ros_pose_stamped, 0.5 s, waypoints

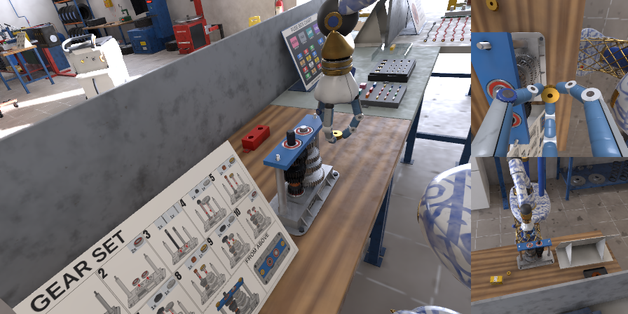R 424 -45 201, 0 -1 -100, -86 51 0, 24, tips 0 -19 146, 19 10 146, -16 11 146. Base. Camera 230 541 555, 56 -63 -54, -81 -57 -17
pose: {position: {x: 0.4243, y: -0.0448, z: 0.2008}, orientation: {x: 0.494, y: -0.870, z: 0.003, w: 0.002}}
gripper: {position: 0.0237}
thumb: {thumb_x: 0.0000, thumb_y: -0.0191, thumb_z: 0.1464}
index: {index_x: 0.0186, index_y: 0.0097, index_z: 0.1463}
middle: {middle_x: -0.0161, middle_y: 0.0108, middle_z: 0.1456}
base: {forward: 0.0000, left: 0.0000, turn_left: 0.000}

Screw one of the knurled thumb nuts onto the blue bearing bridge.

pose: {position: {x: 0.4481, y: 0.0720, z: 0.2283}, orientation: {x: 0.796, y: -0.606, z: 0.002, w: 0.001}}
gripper: {position: 0.0097}
thumb: {thumb_x: 0.0000, thumb_y: -0.0039, thumb_z: 0.1393}
index: {index_x: -0.0021, index_y: -0.0022, index_z: 0.1349}
middle: {middle_x: 0.0009, middle_y: -0.0012, middle_z: 0.1356}
base: {forward: -0.0002, left: -0.0003, turn_left: 0.000}
